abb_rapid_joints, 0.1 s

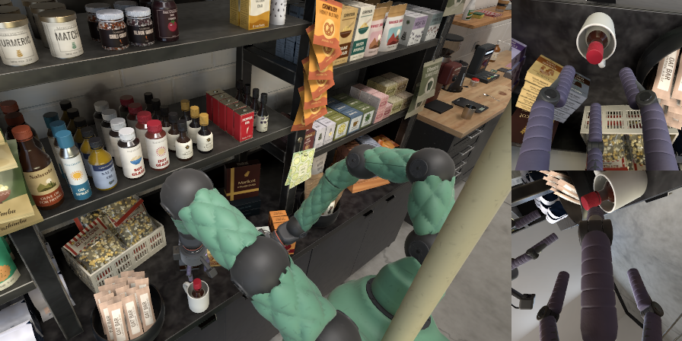R joints 12 33 69 64 -93 -38 85, 500 18 214, 29 80 -52, 12 -57 -81, 84. L joints 4 47 11 98 134 -21 -111, 554 163 238, 12 -7 -99, -52 84 -13, 54. Torso joints 487. Camera -100 497 1203, 60 -53 -60, -63 -78 5
T_ROB_R: MoveAbsJ [11.8,32.6,68.6,63.8,-93.2,-38.5,85.2], vmax, fine, tool0;
T_ROB_R: g_MoveTo 83.7;
T_ROB_L: MoveAbsJ [4.5,47.3,11.4,97.6,133.6,-21.2,-110.6], vmax, fine, tool0;
T_ROB_L: g_MoveTo 54.0;
Set_torso [487.1];

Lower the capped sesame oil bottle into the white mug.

T_ROB_R: MoveAbsJ [11.7,32.8,68.4,63.6,-93.2,-38.4,85.4], vmax, fine, tool0;
T_ROB_L: MoveAbsJ [5.9,40.8,12.4,103.7,132.3,-15.7,-110.5], vmax, fine, tool0;
